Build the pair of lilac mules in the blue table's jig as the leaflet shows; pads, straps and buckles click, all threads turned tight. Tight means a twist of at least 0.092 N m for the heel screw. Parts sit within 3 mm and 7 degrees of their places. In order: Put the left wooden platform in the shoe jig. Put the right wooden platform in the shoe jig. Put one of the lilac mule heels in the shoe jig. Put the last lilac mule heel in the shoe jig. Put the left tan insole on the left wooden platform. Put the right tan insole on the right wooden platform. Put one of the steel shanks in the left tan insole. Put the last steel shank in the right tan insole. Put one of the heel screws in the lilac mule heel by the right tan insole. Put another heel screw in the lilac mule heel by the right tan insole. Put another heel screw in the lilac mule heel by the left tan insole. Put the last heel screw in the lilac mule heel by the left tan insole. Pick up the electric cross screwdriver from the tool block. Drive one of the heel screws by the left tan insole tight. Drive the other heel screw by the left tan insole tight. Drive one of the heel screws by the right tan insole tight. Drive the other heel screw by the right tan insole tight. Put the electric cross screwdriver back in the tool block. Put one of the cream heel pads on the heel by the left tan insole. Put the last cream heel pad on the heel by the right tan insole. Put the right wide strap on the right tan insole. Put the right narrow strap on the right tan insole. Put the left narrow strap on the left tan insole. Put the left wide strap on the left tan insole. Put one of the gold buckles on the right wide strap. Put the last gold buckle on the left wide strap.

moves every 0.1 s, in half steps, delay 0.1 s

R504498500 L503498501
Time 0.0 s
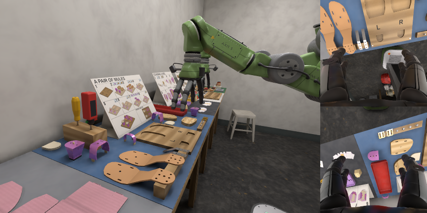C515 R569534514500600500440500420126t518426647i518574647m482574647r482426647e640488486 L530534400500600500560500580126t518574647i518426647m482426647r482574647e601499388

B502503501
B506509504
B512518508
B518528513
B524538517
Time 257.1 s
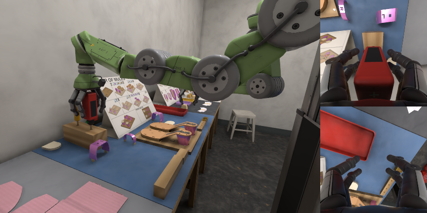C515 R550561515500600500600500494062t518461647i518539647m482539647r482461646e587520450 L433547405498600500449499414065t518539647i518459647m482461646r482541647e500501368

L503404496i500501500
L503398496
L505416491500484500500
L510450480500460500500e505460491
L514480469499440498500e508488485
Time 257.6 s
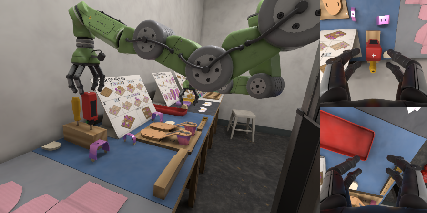C515 R550561515500600500600500494062t518461647i518539647m482539647r482461646e587520450 L433525405498600500455499410063t518539647i518460647m482461646r482540646e499485368

L515490466501432497500e509498482
L515490466501432497500e508502483
L515488466501432497500e508502483
L515488466502432499500e509498482
L516488468502432499500e508496483
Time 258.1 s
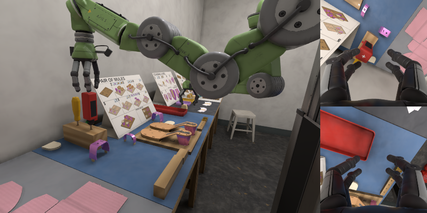C515 R550561515500600500600500494062t518461647i518539647m482539647r482461646e587520450 L436521397499600500514500401063t518539647i518460647m482461646r482540646e502484364

L516488468499434498500e507496486
L514490469499436498500e507494486
L511492475499450498500e504494489
L507494486500474500500e500496496
hold
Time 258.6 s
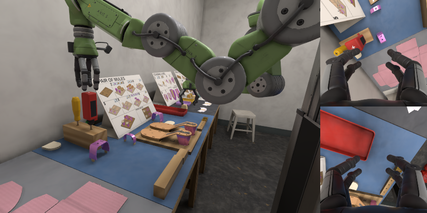C515 R550561514500600500600500494062t518461647i518539647m482539647r482461646e587520450 L439519390499600500561500421063t518539647i518460647m482461646r482540646e505483359

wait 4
L502498499
hold
hold
L504500498
hold
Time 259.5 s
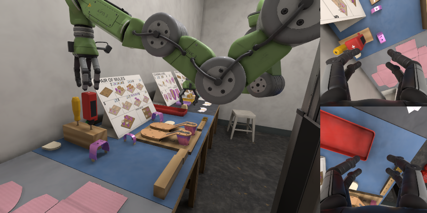C515 R550561515500600500600500494062t518461647i518539647m482539647r482461646e587520450 L439519390499600500562500421063t518539647i518460647m482461646r482540646e506483359

B503499500
B512496499
B524492499
B535489499
L493506508499500498500 B543487498
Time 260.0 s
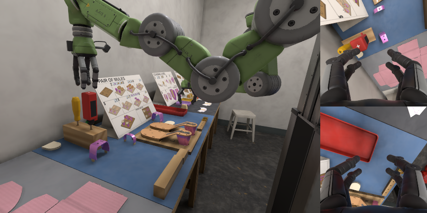C515 R546560518500600501600500493062t518461647i518539647m482539647r482461646e583520454 L436518394499600500562501421063t518539647i518460647m482461646r482540646e502483363

L494504505 B546486498
B544486498
B537488499
B526492499
B513496499
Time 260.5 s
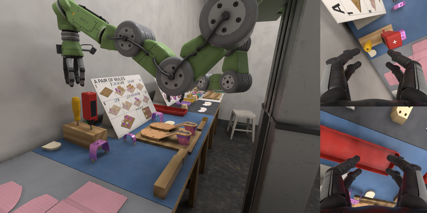C515 R528561535501600500600499493062t518461647i518539647m482539647r482461646e567520468 L417520412500600499561499421063t518539647i518460647m482461646r482540646e485483378

hold
hold
hold
hold
hold
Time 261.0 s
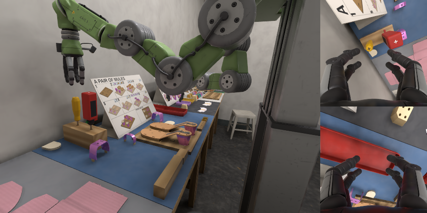C515 R529560535500600500600500493062t518461647i518539647m482539647r482461646e565520471 L417518411499600500561500421063t518539647i518460647m482461646r482540646e483483380

hold
hold
hold
hold
hold
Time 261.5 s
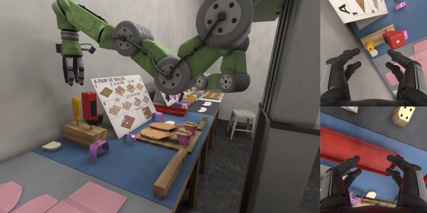C515 R528561535500600500600500493062t518461647i518539647m482539647r482461646e564520471 L417519412500600500561500421063t518539647i518460647m482461646r482540646e482483381

L491512491500494500500
L478526481500486500500
L465546468500476500500
L456560459500468500500
L452578454501460502500
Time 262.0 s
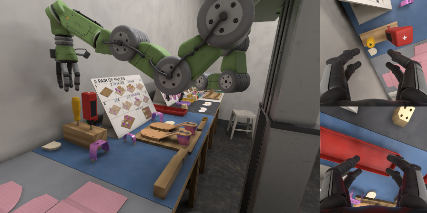C515 R528561536500600500600500493062t518461647i518539647m482539647r482461646e564520471 L411526408500600499570499429063t518539647i518460647m482461646r482540646e479486379

L451590457501456502500
L457602460501456502500
L462606467501456502500
L472610473501462502500
L479608479501472502500
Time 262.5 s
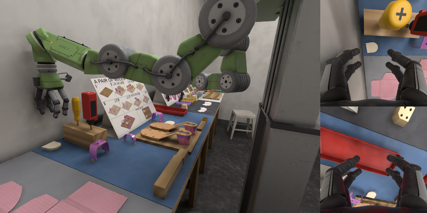C515 R528561535500600500600500493062t518461647i518539647m482539647r482461646e564520471 L400551398501600500592499460063t518539647i518460647m482461646r482540646e472499375

L487600486502484504500
L490590493
Re498498501 L495568498i500496499e496536502
L496546500i500495499
L496524502i500494499
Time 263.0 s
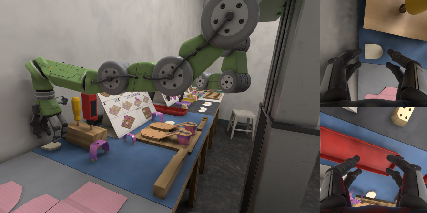C515 R528561535500600500600500493062t518461647i518539647m482539647r482461646e564520471 L398573396499600501595501469059t518539647i518465647m482461646r482540646e472510373

Li500492499
Li500491499
Li500491499
L497502504i500491499
Li500490499
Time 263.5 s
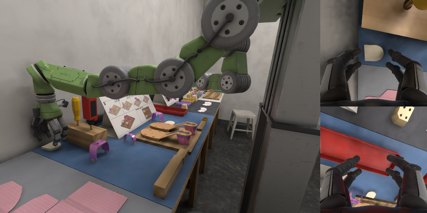C515 R528561535500600500600500493062t518461647i518539647m482539647r482461646e564520471 L397575396498600501595503469060t518539647i518464647m482461646r482540646e472513373

hold
Li500490499
L497502504497498493500
L496510502494498492500i500490499
L496520502493498490500
L497528504495498489500
